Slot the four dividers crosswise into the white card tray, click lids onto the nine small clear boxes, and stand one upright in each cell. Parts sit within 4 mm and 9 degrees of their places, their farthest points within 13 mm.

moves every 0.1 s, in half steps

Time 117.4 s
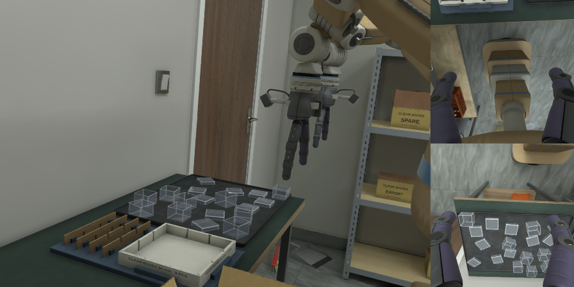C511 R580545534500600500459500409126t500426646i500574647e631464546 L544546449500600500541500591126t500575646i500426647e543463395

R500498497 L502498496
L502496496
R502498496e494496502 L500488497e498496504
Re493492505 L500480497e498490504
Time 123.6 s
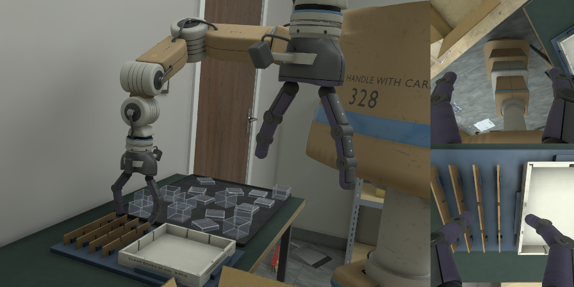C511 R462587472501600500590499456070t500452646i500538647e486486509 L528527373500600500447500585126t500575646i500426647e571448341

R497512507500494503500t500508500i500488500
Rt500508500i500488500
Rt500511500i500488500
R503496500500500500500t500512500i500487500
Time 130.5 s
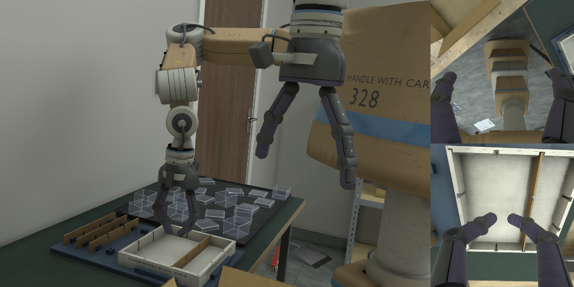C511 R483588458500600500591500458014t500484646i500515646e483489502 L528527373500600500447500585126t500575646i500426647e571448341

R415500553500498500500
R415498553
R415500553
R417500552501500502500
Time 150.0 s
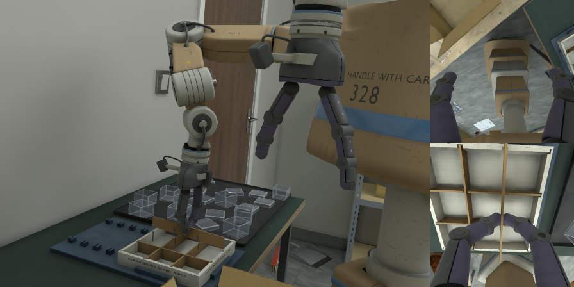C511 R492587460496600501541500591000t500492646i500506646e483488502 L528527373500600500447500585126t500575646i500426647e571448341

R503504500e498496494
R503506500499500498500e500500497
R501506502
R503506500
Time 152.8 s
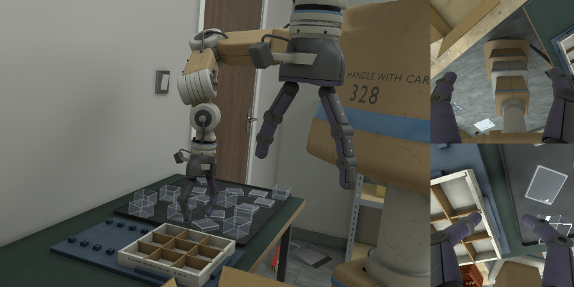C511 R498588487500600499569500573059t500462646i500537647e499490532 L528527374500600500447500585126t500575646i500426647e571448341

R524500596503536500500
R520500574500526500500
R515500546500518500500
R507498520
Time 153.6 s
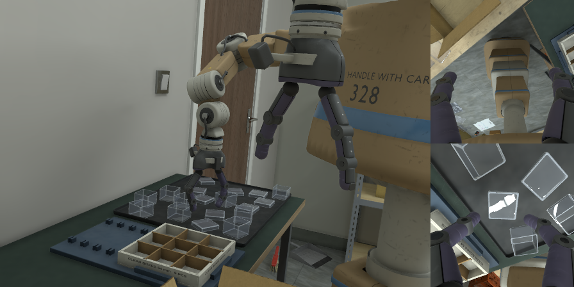C511 R502589503500600500583500556061t500461646i500539647e516490546 L528527373501600500447500585126t500575646i500426647e571448341

R503510500
R503526500
R502536499
R502540499
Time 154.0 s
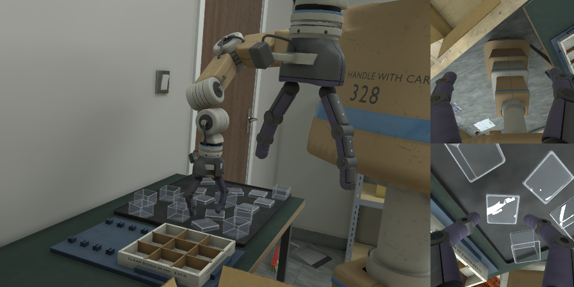C511 R502594503500600500583500556061t500461646i500539647e513490544 L528527373500600500447500585126t500575646i500426647e571448341

R503536500
R503526500t500505500i500495500
R504514499
Rt500505500i500495500
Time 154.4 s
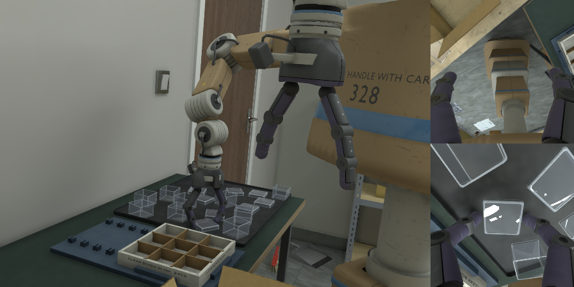C511 R502601503500600500583500556055t500464646i500536646e510491541 L528527373500600500447500585126t500575646i500426647e571448341

R502500499t500505500i500495500
Rt500505500i500495500
Rt500501500i500497500
R502496499t500503499i500493499
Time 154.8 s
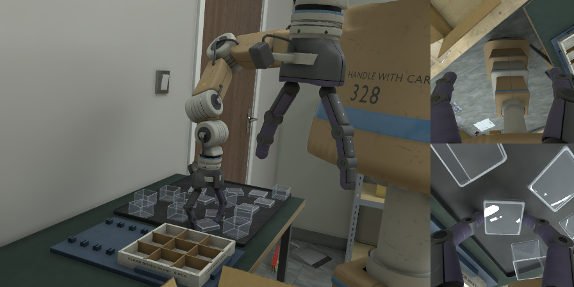C511 R502601503500600500583500556052t500467646i500535646e510491541 L528527373500600500447500585126t500575646i500426647e571448341

R502482499
R502462499t500504499i500492499
R498444501
R490438503500496500500
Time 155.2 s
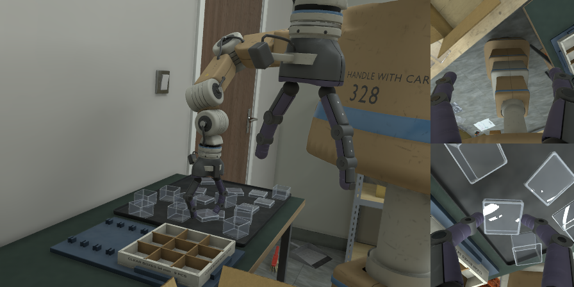C511 R501593504500600499583500556051t500466646i500534646e514490544 L528527373500600500447500585126t500575646i500426647e571448341

R463456509500492500500
R434478517502488499500
R414494524503484500500
R404498527501482502500
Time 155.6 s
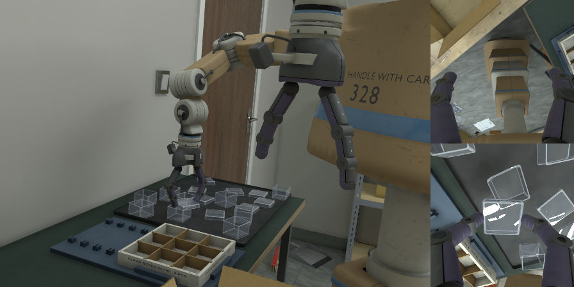C511 R485589508500600500576500564051t500466646i500534646e513489544 L528527373500600500447500585126t500575646i500426647e571448341

R405500525500482500500
R405498525500482500500
R410498525501484502500
R420498522500486503500
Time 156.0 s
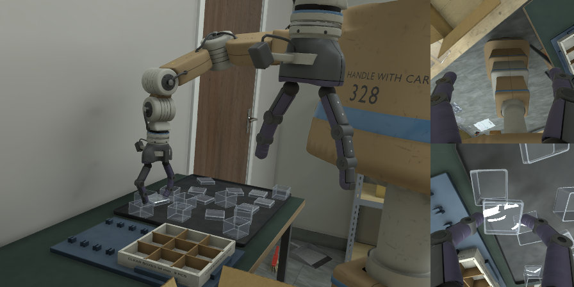C511 R465589513501600500568500574051t500466646i500534646e505489537 L528527373500600500447500585126t500575646i500426647e571448341

R438498517500488503500
R461496511
R486496505502498503500
hold
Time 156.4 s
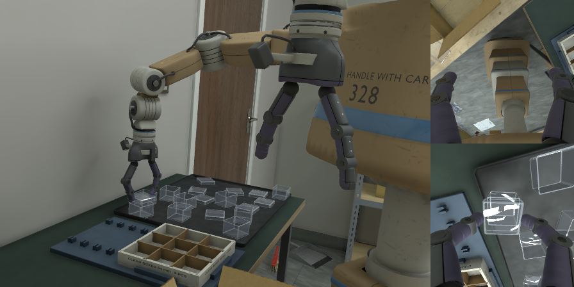C511 R457590516500600500564500577051t500466646i500534646e500490533 L528527373500600500447500585126t500575646i500426647e571448340

hold
hold
hold
R501506502500498500500t500510498i500486497
R501516502t500518496i500475493
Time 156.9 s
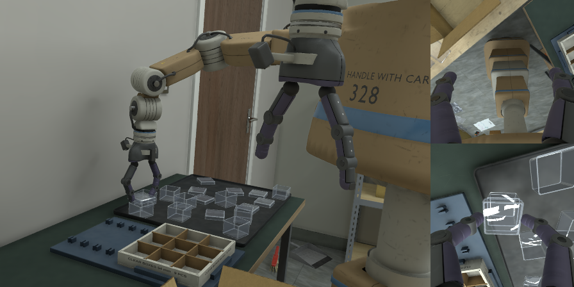C511 R457590516500600500564500577050t500467646i500534646e500490533 L528527373500600500447500585126t500575646i500426647e571448341

R503520500t500523494i500468490
R503520500500500500500i500468490
R503520500t500523493i500466489
R503518500
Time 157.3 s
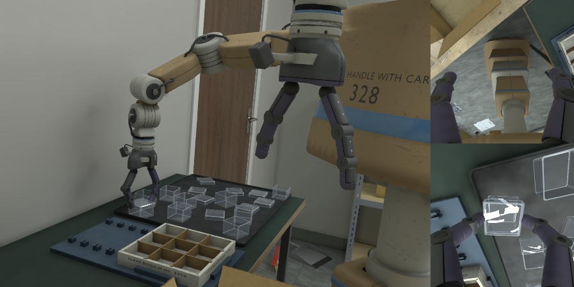C511 R457595516500600500564500577048t500468645i500533646e499492531 L528527373500600500447500585126t500575646i500426647e571448341

Ri500467489
R504510502
R504496502
R506476501
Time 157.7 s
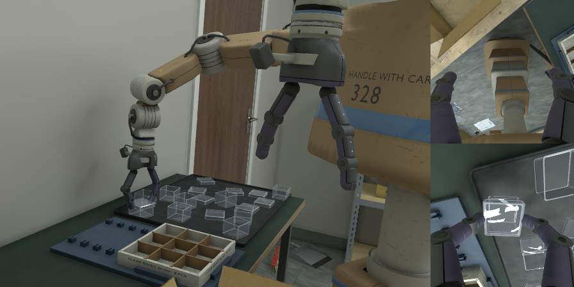C511 R457595516500600500564500577048t500469645i500533645e499492531 L528528373501600500447500585126t500575646i500426647e570448341

R504448499
R505424497
R506434498
R504456499
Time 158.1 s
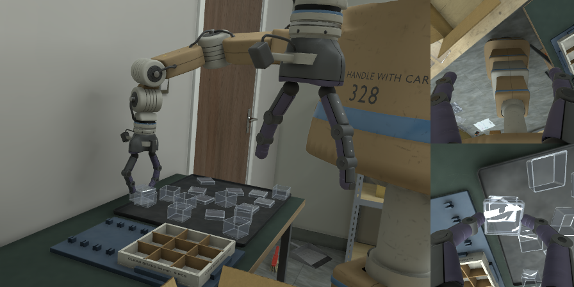C511 R457583516499600500564501577048t500469645i500533646e502488535 L528527373500600500447500585126t500575646i500426647e571448340

R502478499
hold
hold
hold
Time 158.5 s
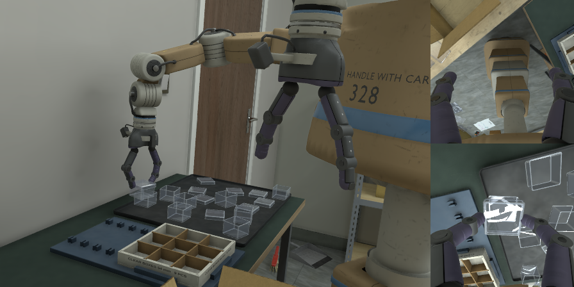C511 R457581516500600500564500577048t500469645i500533646e502488535 L528527373501600500447500585126t500575646i500426647e571448341

R507490485500508500500
R508484467500516500500
R512488440500530500500
R516494415500546500500
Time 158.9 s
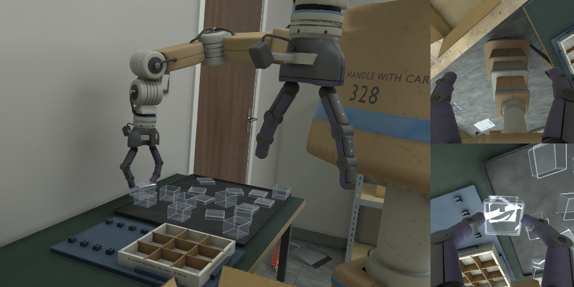C511 R458579509500600500573500568048t500469645i500533646e501487533 L528527373500600500447500585126t500575646i500426647e571448341

R521498405500552500500
R521498399500554500500
R521498402500554500500
R521498402499554498500
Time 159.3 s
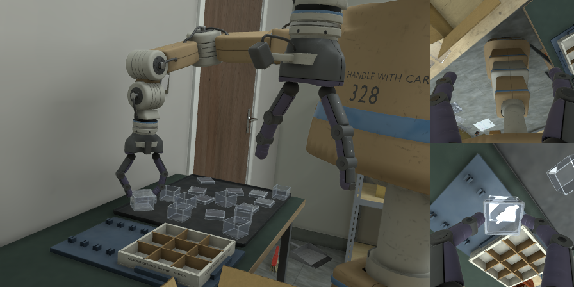C511 R462579488500600501594500535048t500469645i500533646e494488525 L528527373501600500447500585126t500575646i500426647e571448341

R521498399499556498500e461504435
R521498402500556500500e467502433
R519496403498554501500e467498425
R521498399497554500500e469492419
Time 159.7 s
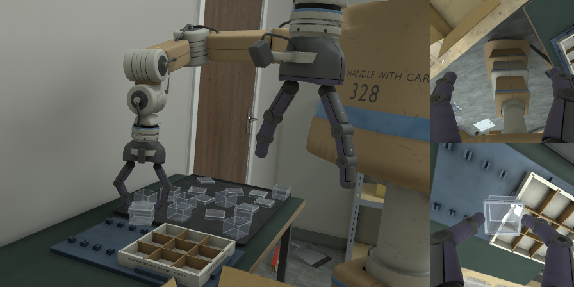C511 R466579466500600500600500495048t500469645i500533646e486489510 L528527373500600500447500585126t500575646i500426647e571447341

R521500409499550498500e475496420
R519498416500546500500e481496425
R514496441498534501500e487496443
R509494464498522501500e494502467
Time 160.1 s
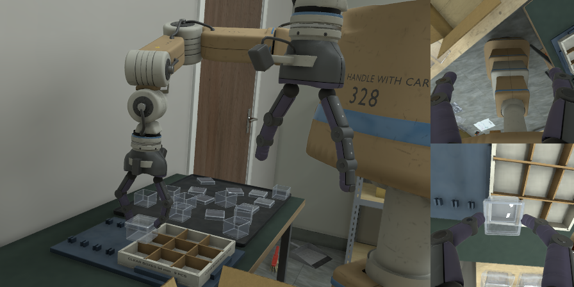C511 R469580449500600500593500463048t500469645i500533646e482488495 L528528373501600500447500585126t500575646i500426647e571448341

R504494482
hold
R503496498500500500500
hold
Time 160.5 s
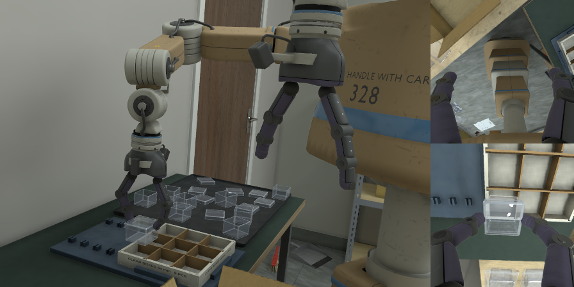C511 R469580447500600500591500459048t500469645i500533646e482488493 L528527374500600500447500585126t500575646i500426647e571448341

hold
hold
R502512503
R502528503502502499500
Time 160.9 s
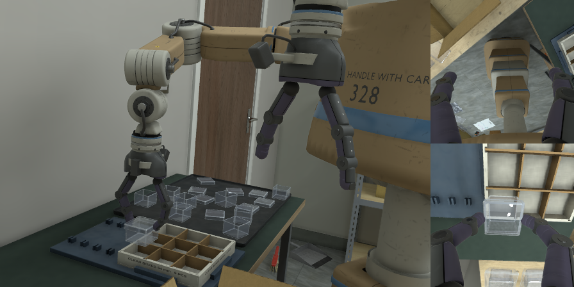C511 R469581447500600500591500459048t500469645i500533646e482488493 L528527373500600500447500585126t500575646i500426647e571448341

R501540502
R502544499
R503536500
R504524499t500517496i500474494
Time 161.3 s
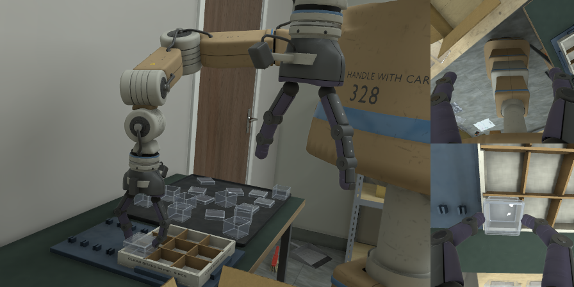C511 R469590447501600501591499458048t500469645i500533646e482494491 L528527373500600500447500585126t500575646i500426647e571448341

Rt500506499i500491499
R503496500t500499500i500501500
Rt500497500i500503500
R503492500t500495500i500504500
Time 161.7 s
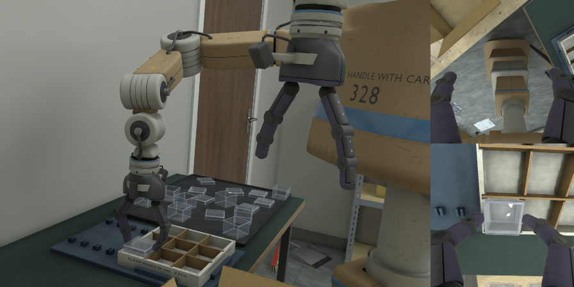C511 R469592447501600500591500458053t500466646i500536646e482494491 L528527373500600500447500585126t500575646i500426647e571448341

R503478500t500494500i500505500
R502462499i500503500
R504458499i500501500
R504464499
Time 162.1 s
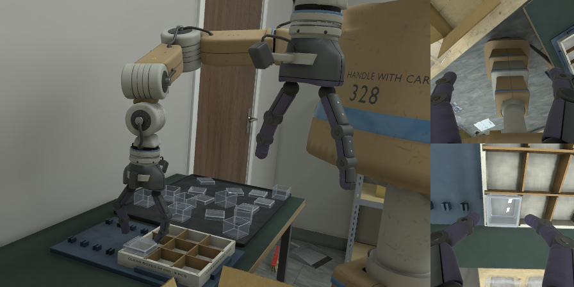C511 R469586447500600500591500458062t500461646i500539646e482491492 L528527373500600500447500585126t500575646i500426647e571448341

R503478500
hold
hold
hold
B500500499
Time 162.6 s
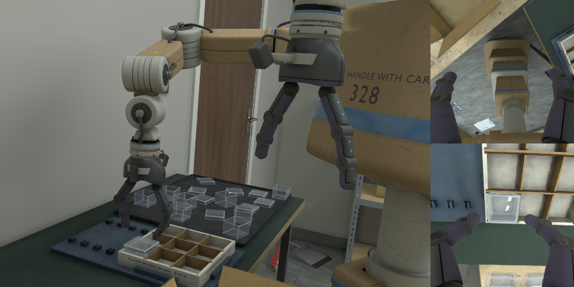C511 R469583447501600500591500458062t500461646i500539646e482490493 L528527373500600500447500585126t500575646i500426647e571448341

B497498491
B490493475
R504496502 B484489458
B479487445
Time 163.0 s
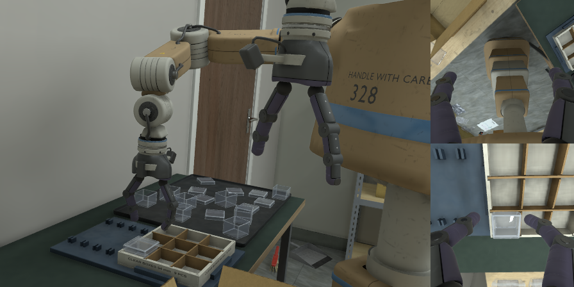C511 R473583460501600501588500452062t500461646i500539646e489490505 L526528382501600501453500588126t500575646i500426647e567448347

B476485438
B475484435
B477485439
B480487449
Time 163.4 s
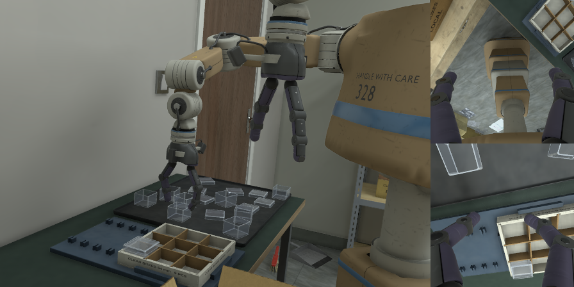C511 R487583493501600500577500437062t500461646i500539646e510490534 L525527407500600500470500596126t500575646i500426647e558448365

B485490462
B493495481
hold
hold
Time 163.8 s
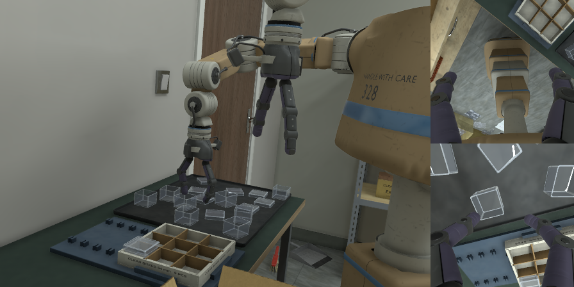C511 R494583505501600500573500431062t500461646i500539646e520490544 L526527416500600500477500597126t500575646i500426647e555448371

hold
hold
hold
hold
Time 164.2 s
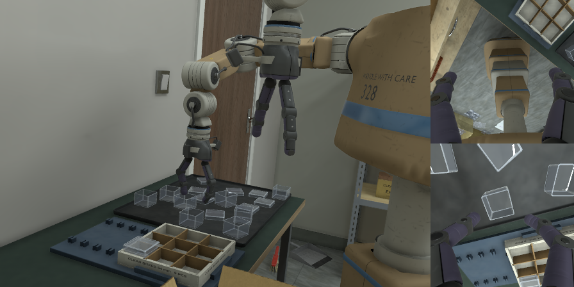C511 R494583505501600500573500431062t500461646i500539646e520490544 L526527416501600500477500597126t500575646i500426647e555448372

hold
R503496500
R511498519500506500500
R522500541501512502500
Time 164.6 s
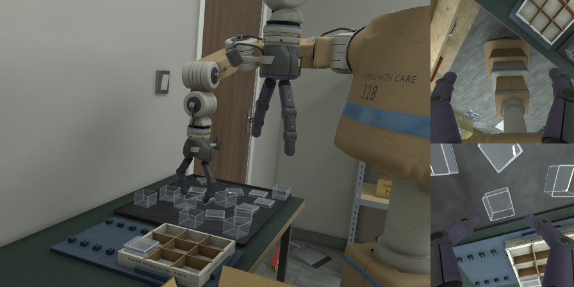C511 R494583507501600500571500430062t500461646i500539646e521490546 L526527416501600500477500597126t500575646i500426647e555448372

R533502570501518502500
R540504592500524500500
R546504602500528500500
R547504604500528500500
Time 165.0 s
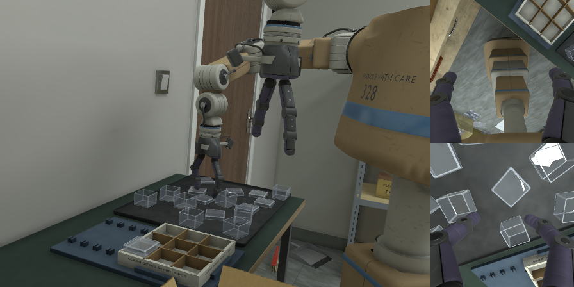C511 R502585525500600500559500419062t500461646i500539646e532491561 L526527416501600500477500597126t500575646i500426647e555448372

R546504602500528500500
R546504602500528500500
R547504604502528499500 L503498498
R547506604502528499500
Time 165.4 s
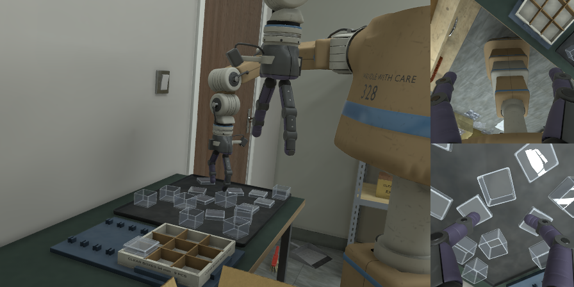C511 R511586548500600500540500409062t500461646i500539646e549490575 L526527416501600500477500597126t500575646i500426647e555448371

R546506602500528500500
R546504602501528502500
R545502601501528502500
R539502590500524500500
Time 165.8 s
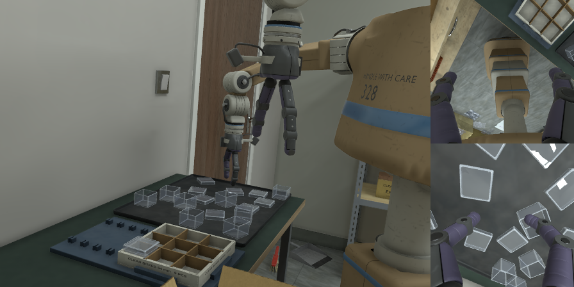C511 R521588570500600500520500402062t500461646i500539646e565489582 L526527416501600500477500597126t500575646i500426647e555448371

R531502568502518499500
R520500542503512500500
R511498519
R505496504
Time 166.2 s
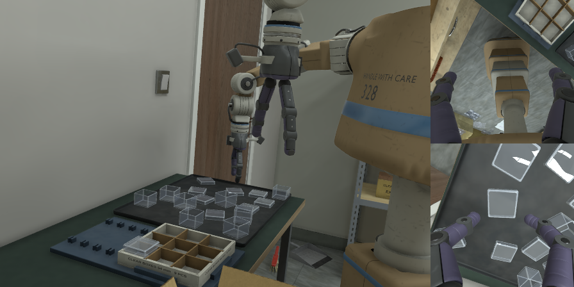C511 R525589581500600500511500401062t500461646i500539646e570488584 L526527416501600500477500597126t500575646i500426647e555448371

R502496499500500500500
hold
hold
hold
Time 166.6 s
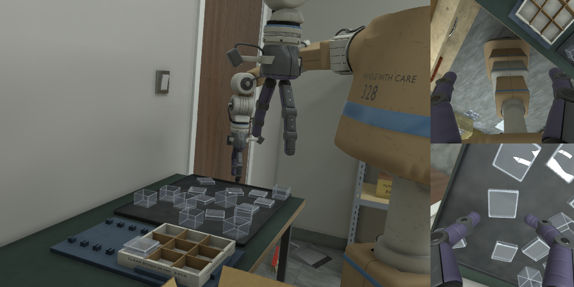C511 R525589581500600500511500401062t500461646i500539646e570488584 L526527416501600500477500597126t500575646i500426647e555448371

R505510497
R506526498
R506538498500502500500
R504542499
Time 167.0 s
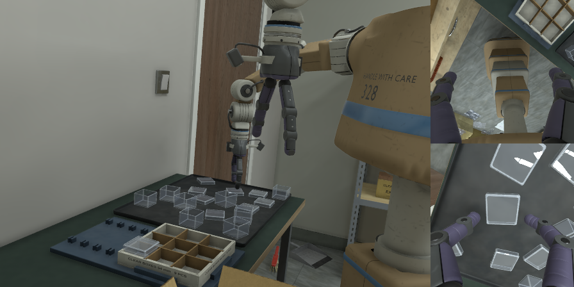C511 R526596581501600500510500400062t500461646i500539646e567489583 L526527416500600500477500597126t500575646i500426647e555448371

R503536498
R503524498501500502500t500505500i500495500
R503514498
R503504498
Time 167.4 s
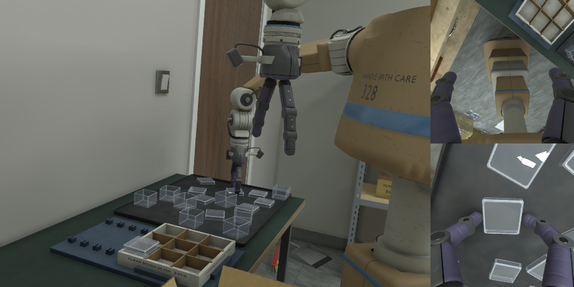C511 R526601581500600500510500400055t500465646i500536646e564491582 L526527416500600500477500597126t500575646i500426647e555448371

R503500498t500505500i500495500
hold
Rt500500501i500500501
R503496500t500502500i500495500
R503480500t500503499i500493499
